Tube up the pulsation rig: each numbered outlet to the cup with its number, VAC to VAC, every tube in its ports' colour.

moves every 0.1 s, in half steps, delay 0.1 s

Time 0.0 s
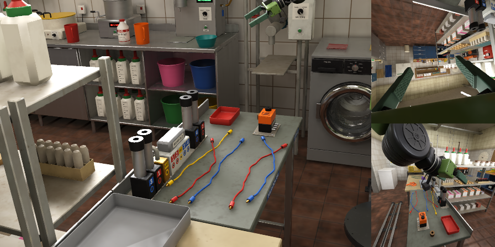C523 R564594764412548501507514401104e673465734

hold
B500502504
B500506514
B500513527
B501520540
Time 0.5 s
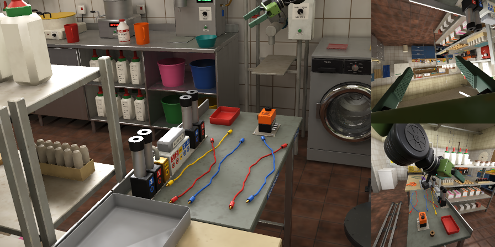C523 R561594758412548498510514401104e672465732

B501525551
B502529560
B505533567
B506535572
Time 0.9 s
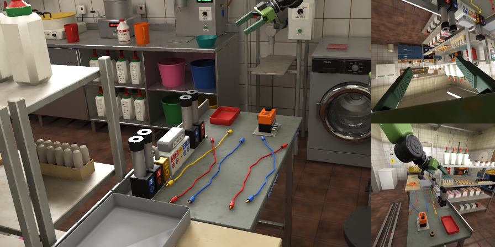C523 R550593718414548484525514404104e664465712

B508536574
B510535574
B511532570
B512528565
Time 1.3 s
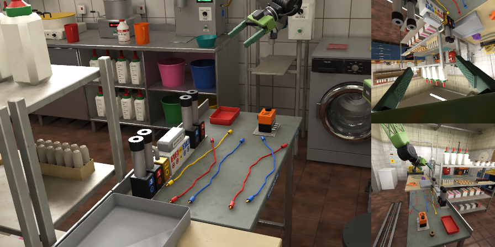C523 R541594661420548466546514412104e654465681

B512524557
B511520546
B508515534
B505509522
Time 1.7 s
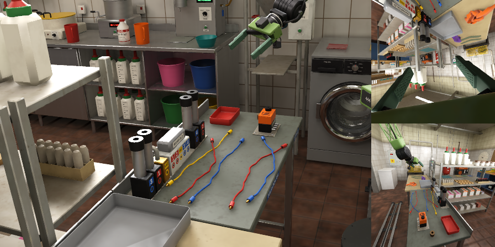C523 R541594624426548454559514420104e650465657

hold
hold
hold
hold
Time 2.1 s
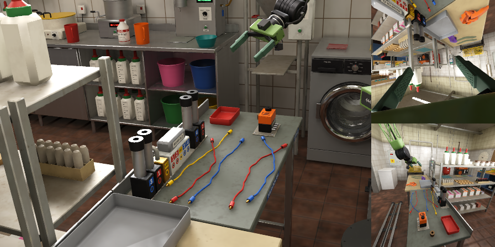C523 R542594615427548451562514423104e649465652

hold
hold
hold
R506524494510492497500
R513550485519482492494
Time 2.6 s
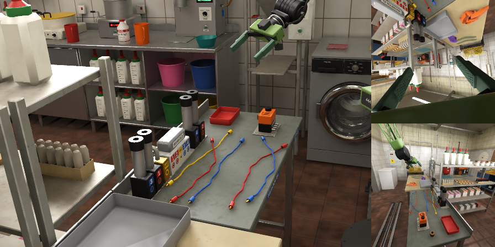C523 R542594614427548451562514423104e649465652

R518572478531472489500
R524586478539466487487
R527592484541462489500
R525592492543460491494
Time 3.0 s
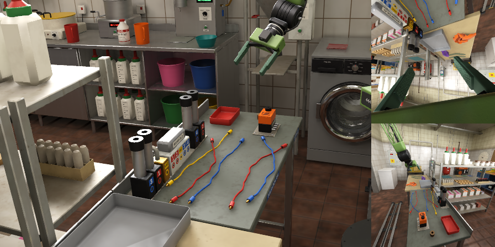C523 R546608610441564450576524440091e641468649

R524588500543460491500
R522584504544460493494
R515580511544460495500
R507580517546462496494
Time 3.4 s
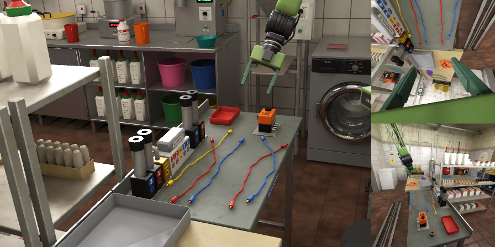C523 R551628610459582459591533476078e630474645

R492590529550470496500
R479600538554482494494
R469606545556492494500
R467600545558496497494
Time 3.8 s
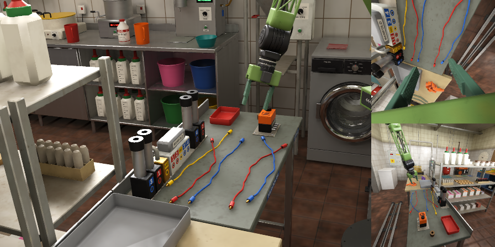C523 R549647616470594484594532510066e616483637

R465578537554484500500
R462552525548470502494
R459534515543460507500
R454526504539454507494
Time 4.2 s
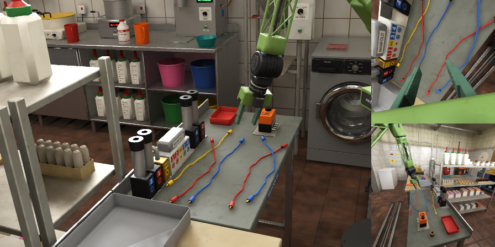C523 R542665624469594517591524534053e600497625

R449522494537452509500
R445518488535454509494
R442516479533454511500
R444514472531456512494
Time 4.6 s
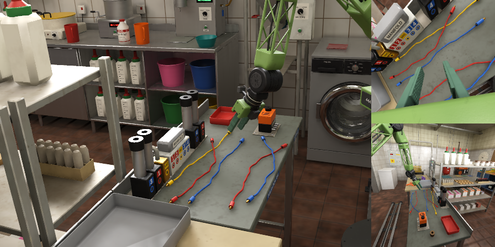C523 R531670623455585529571514569040e592506617

R451510468525460512500
R457506467519466513494
R468506472515474509500
R476504480511482507500
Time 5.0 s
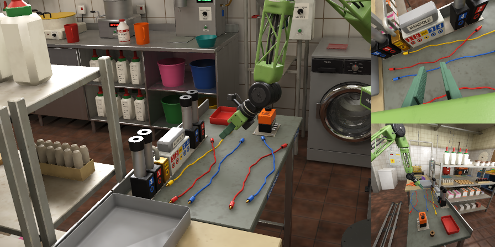C523 R520672617439574529546503589028e587514610

R487502489506490504500
hold
hold
hold
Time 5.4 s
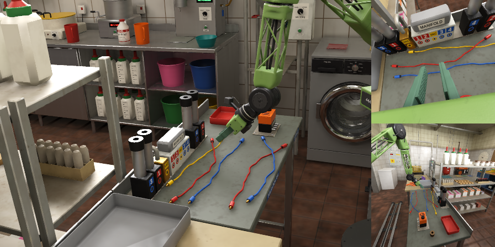C523 R516673614435571527538499592028e585516608

hold
hold
R500500502
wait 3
R493506511500490502492
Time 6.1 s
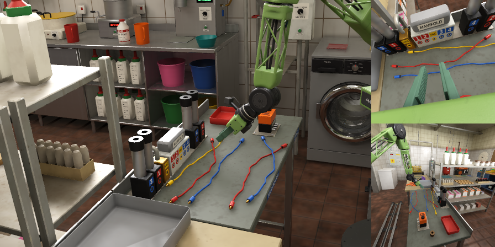C523 R516673614435571527538500592028e585516608

R483514519500478502500
R474524530500468500500
R470526532500462500500
R469528535498458502500
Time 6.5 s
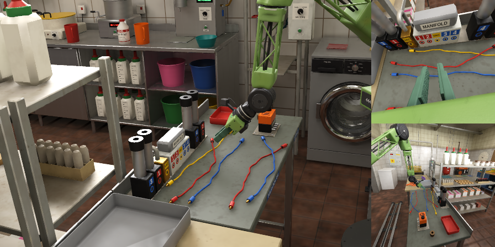C523 R512677619431570515521499598020e581519615

R469530535498456502500
R469532537500456500500
R467530539500456502500
R467532539498454502500
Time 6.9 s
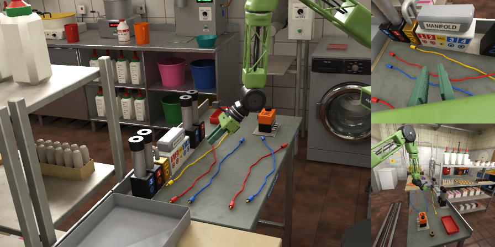C523 R506682625429570495493499600020e572524632

R467536539498454500500
R467534539498456500500
R469532535498462502500
R470530532500466502500
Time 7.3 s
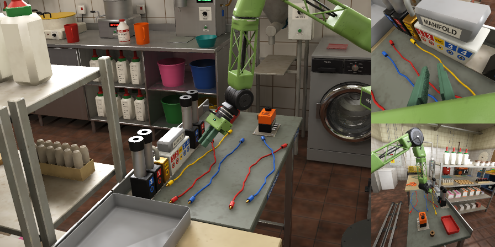C523 R498691635435569469457500590020e564532653

R478526526500474500500
R483520519500480500500
R491512511
hold
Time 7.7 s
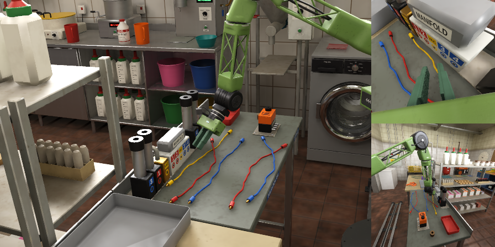C523 R494696640441569458442499581020e559539664

hold
hold
R492522497498498500500
R487542491498496500500
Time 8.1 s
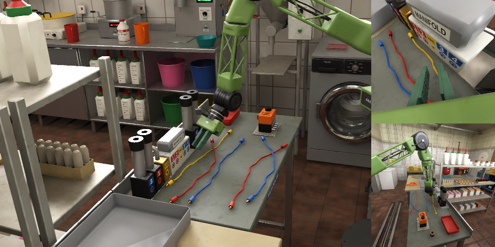C523 R493696640441569458441500581020e559540665

R485556489500496500500
R487554491500496500500
R492544495500496500500
R496532498500498500487
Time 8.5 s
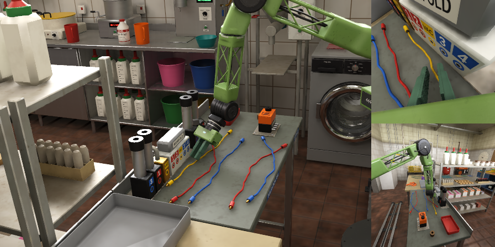C523 R490708638443569455439500579020e553550665

R500516498
hold
hold
hold
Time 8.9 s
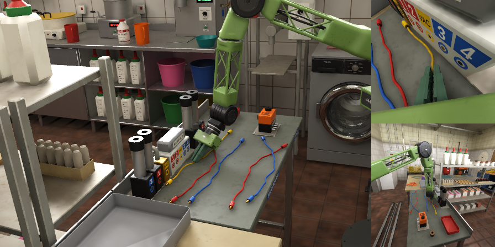C523 R490711638443569455438500579005e551554665

hold
R508492497500492500500
R517486493500484500500
R523486492500476500500
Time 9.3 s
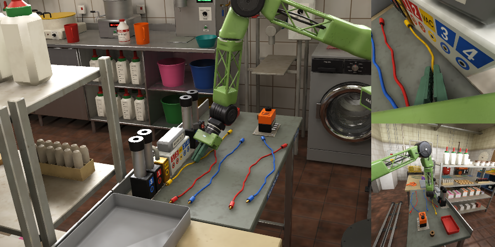C523 R491710637445569453435500576005e552554665

R525492492500470500500
R526498494500466500500
R526498494500464500500
R524500494500464500500
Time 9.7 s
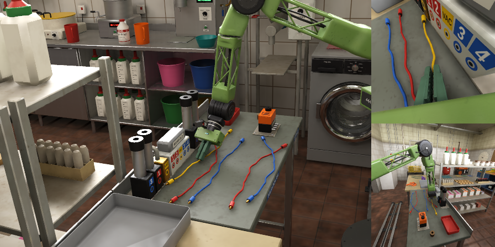C523 R497708635457569442419499559005e553553669

R520502494500466500500
R518506497500470500500
R516506499500476500500
R512508499500482498500
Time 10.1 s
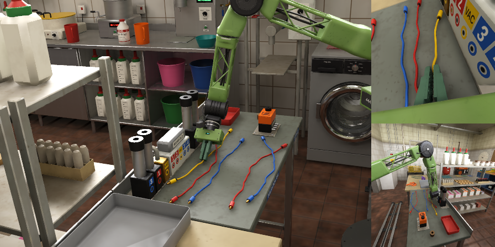C523 R501709634472569433408499538005e552554673

R508510497498486498500
R504508498
R502502500500498500500
hold
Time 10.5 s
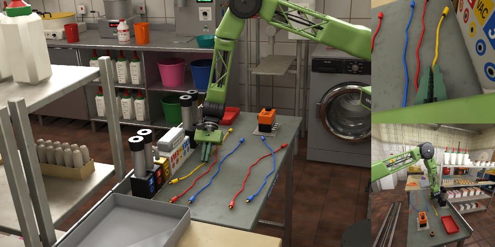C523 R503711634478569431405500531005e551557675

hold
hold
R517488507500504500500
R533478517500508500500
